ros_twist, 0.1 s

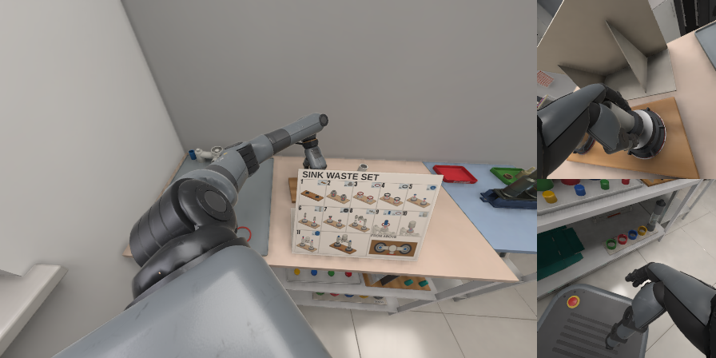R 190 -65 478, -37 37 -85, 90 -9 -43, 96, tips 17 -13 122, 29 106 123, 6 107 125, -18 107 121. L 570 402 906, 1 0 -100, 15 99 0, 41, tips 17 -18 123, 26 -76 124, 6 -76 124, -13 -40 61. Base. Head 54 46. Camera 97 65 1464, 41 56 -72, 81 -59 0

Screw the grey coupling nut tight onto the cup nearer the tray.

right_twist: {linear: {x: 0.000, y: 0.000, z: 0.000}, angular: {x: 0.00, y: 0.00, z: 0.00}}
right_gripper: {position: 0.096}
right_thumb: {thumb_x: 0.000, thumb_y: 0.000, thumb_z: 0.000}
right_index: {index_x: 0.000, index_y: 0.000, index_z: 0.000}
right_middle: {middle_x: 0.000, middle_y: 0.000, middle_z: 0.000}
right_ring: {ring_x: 0.000, ring_y: 0.000, ring_z: 0.000}
left_twist: {linear: {x: -0.002, y: -0.010, z: 0.007}, angular: {x: -0.03, y: 0.02, z: -0.93}}
left_gripper: {position: 0.027}
left_thumb: {thumb_x: -0.009, thumb_y: 0.052, thumb_z: 0.010}
left_index: {index_x: 0.010, index_y: -0.030, index_z: 0.011}
left_middle: {middle_x: 0.000, middle_y: -0.019, middle_z: 0.010}
left_ring: {ring_x: 0.000, ring_y: 0.000, ring_z: 0.000}
cmd_vel: {linear: {x: 0.000, y: 0.000}, angular: {z: 0.00}}
head: {pan: 0.00, tilt: 0.00}
